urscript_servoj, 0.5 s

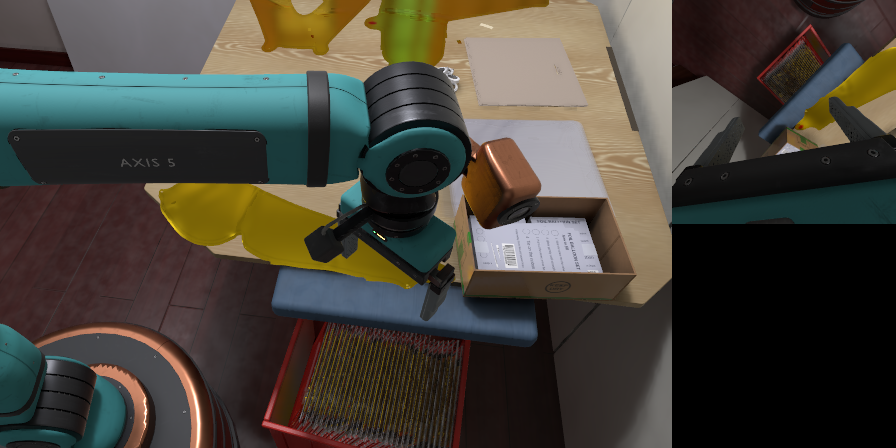R joints 33 -3 97 0 86 -43, 537 -317 1016, 0 -1 -100, -16 99 -1, 110. Camera 320 -512 1508, 35 48 -81, 80 -60 -1
servoj([0.5841, -0.0444, 1.6866, -0.0075, 1.4966, -0.7460])
rq_move(0)

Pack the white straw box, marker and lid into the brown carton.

servoj([0.3520, -0.0191, 1.7315, -0.0039, 1.4286, -0.6837])
